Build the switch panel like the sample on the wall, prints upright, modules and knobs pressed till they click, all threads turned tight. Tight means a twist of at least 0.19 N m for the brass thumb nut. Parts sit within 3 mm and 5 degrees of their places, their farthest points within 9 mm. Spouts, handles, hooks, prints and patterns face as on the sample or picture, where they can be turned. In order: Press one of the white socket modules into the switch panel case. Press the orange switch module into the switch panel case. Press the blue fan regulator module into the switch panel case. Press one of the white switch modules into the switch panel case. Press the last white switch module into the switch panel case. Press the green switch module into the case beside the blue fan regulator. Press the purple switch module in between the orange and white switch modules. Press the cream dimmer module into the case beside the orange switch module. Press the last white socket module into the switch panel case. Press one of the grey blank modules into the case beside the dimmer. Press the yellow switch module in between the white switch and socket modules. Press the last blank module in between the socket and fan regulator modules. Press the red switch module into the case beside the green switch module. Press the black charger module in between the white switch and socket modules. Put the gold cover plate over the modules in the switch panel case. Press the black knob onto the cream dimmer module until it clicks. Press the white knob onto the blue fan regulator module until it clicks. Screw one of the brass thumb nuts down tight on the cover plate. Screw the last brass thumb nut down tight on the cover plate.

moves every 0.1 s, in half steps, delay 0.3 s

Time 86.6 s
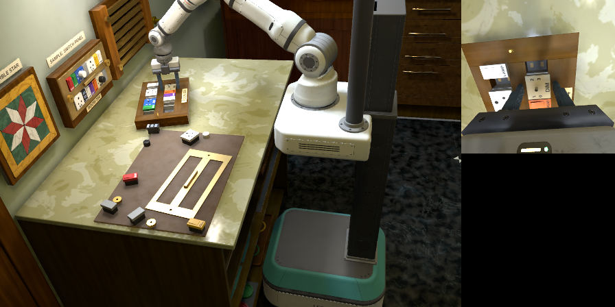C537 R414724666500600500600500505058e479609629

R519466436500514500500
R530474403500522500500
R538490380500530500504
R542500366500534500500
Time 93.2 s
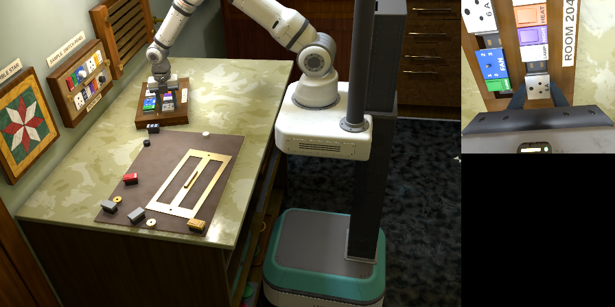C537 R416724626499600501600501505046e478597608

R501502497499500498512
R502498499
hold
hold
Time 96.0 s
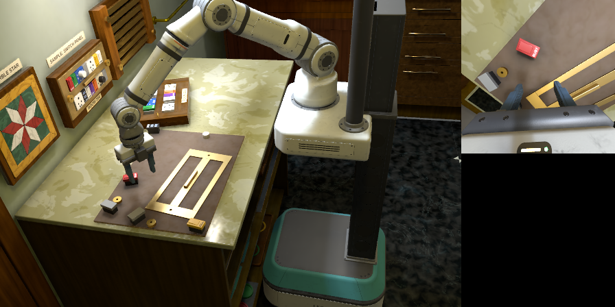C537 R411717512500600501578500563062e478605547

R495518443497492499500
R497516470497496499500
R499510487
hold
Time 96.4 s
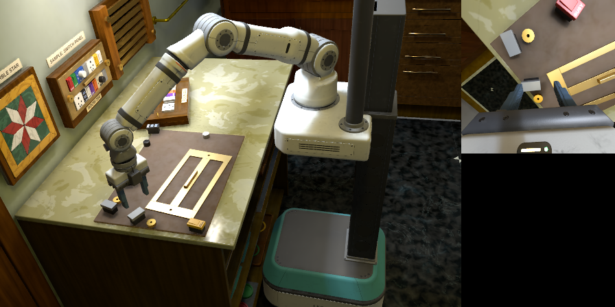C537 R410719490500600501570499571062e478617535

R500500500
hold
hold
R498504501
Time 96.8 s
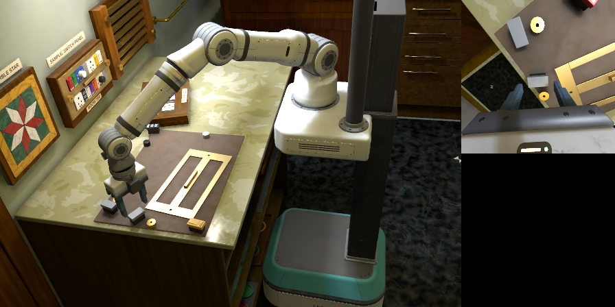C537 R409722484500600500568500573062e477621533

R499510503
R499522503
R500528500
R500526500501502502500
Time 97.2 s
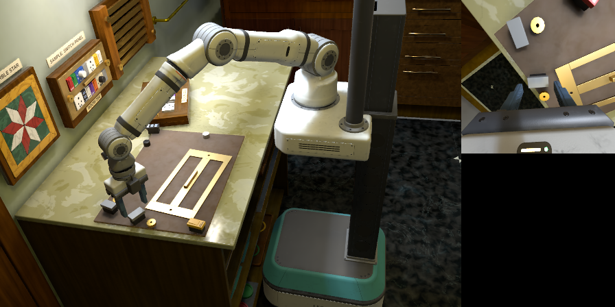C537 R409722484500600500568500573062e477621533

R500516500501502502460
R500506500500500500460
R500502500500500500460
R500500500500500500460
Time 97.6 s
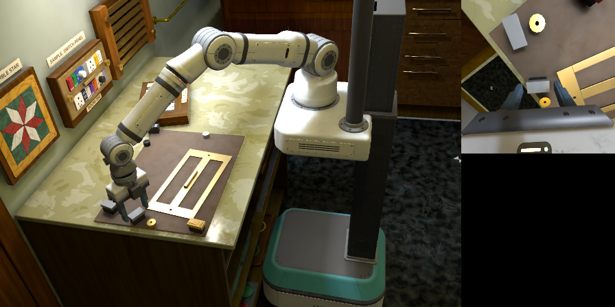C537 R409727484499600500569500572062e476624532

R500500500500500500460
R500498500500500500490
R501498502500500500490
R501488506500500500490
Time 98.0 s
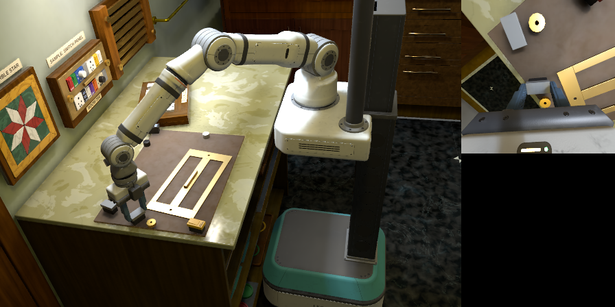C537 R409728484500600500569500573046e476624532

R501476513
R502452536500504500500
R503432563500508500500
R504426597500512500500
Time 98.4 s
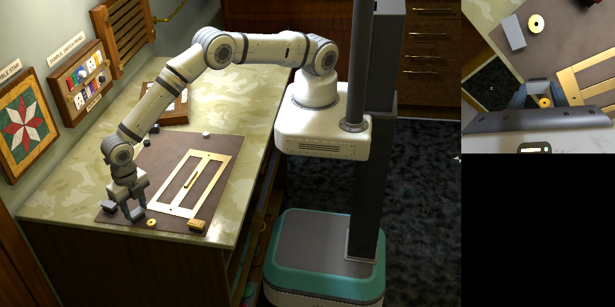C537 R409727485500600500569500573046e476623533

R504438622500514500500
R504462638502514499500
R505482642502516499500
R506494644502516499500
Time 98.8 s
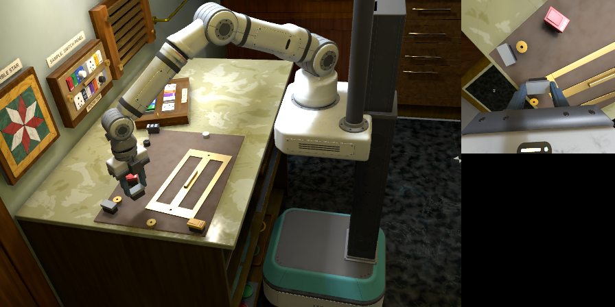C537 R409714500499600500573501568046e478610540

R504498645500516500500
R505498647500516500500
R504498645502516499500
R506500644502518499500
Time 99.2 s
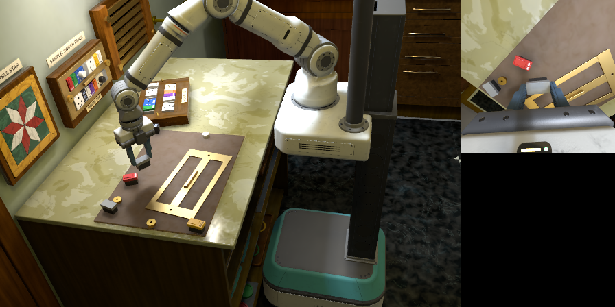C537 R410710530499600500580500559046e480597556

R506500644502518499500
R504498645500516500500
R504498645500516500500
R506500644502516499500
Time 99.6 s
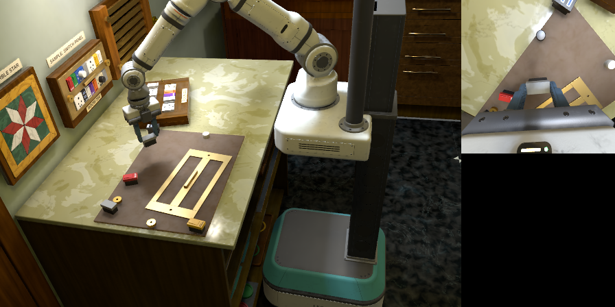C537 R411710560500600500587500549046e481591571

R506500644503516501500
R506498644501516502500
R504498645500516500500
R504498645502516499500
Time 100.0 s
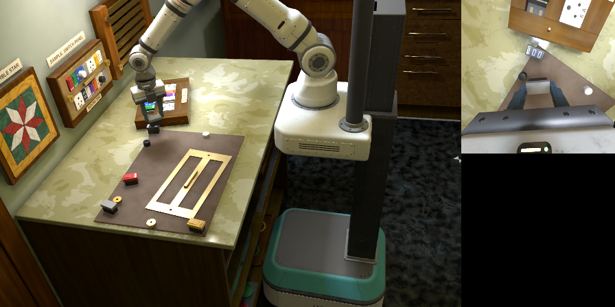C537 R411710586500600500592500540046e482589587

R503500643502518499500
R505500642502518499500
R506498644500516500500
R504500645501516502500
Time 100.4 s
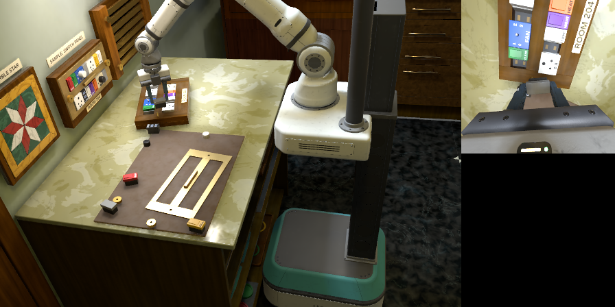C537 R412710620500600500596500528046e482591602

R503498643501516502500
R505502635502516499500
R504506622502514499500
R503514595503510501500
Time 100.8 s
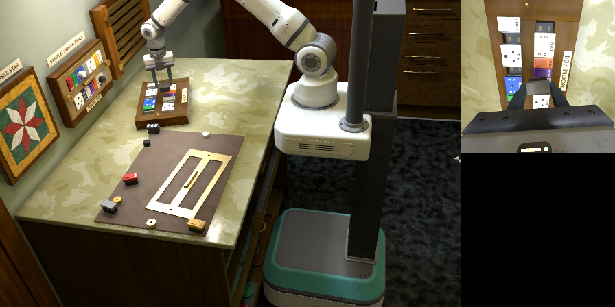C537 R412710650500600500599501516046e482596617

R502518565501508502500
R501514534
R501510513
R499504503
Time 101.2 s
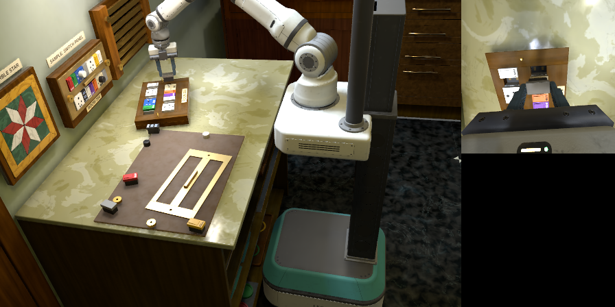C537 R413711673500600500600500507046e482605630

hold
hold
hold
R502506499
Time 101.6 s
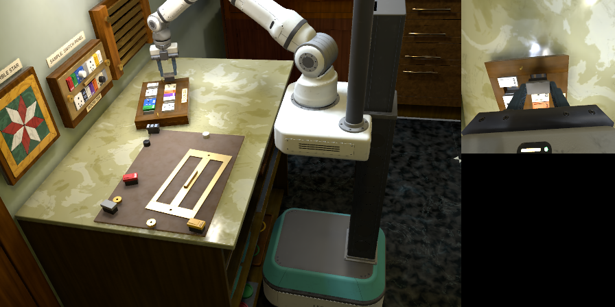C537 R413713676499600500600501505046e482608633

R502514499499500498500
R503524501
R503526501
R503524501
R500520500
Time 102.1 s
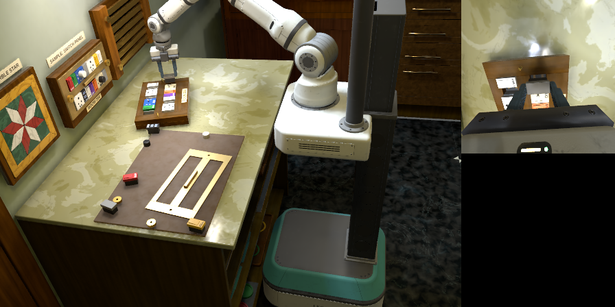C537 R413715676500600500600500505046e481608633

R500520500
R502524499
R502526499
R502530499
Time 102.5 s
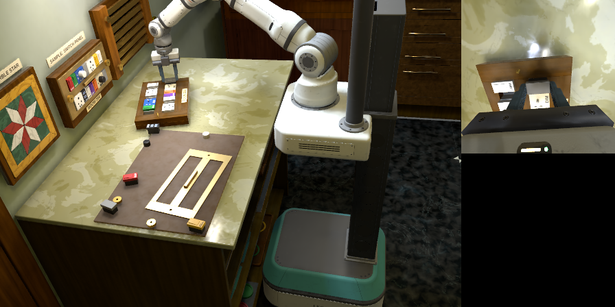C537 R413720676500600500600500505046e480611634

R500538500
R500540500
R502538499
R502542499
